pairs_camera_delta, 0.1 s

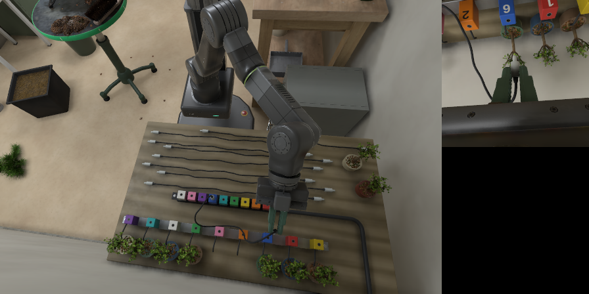R 134 197 544, -5 95 32, 98 11 -15, 11. Base. Camera 740, -7 -41 -91

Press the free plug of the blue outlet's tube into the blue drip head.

position x=-3 y=+24 z=+30 rotation rx=-1.1 ry=-2.3 rz=-0.5 grip=-10 | base forward=+0 left=+0 turn_left=+0.0
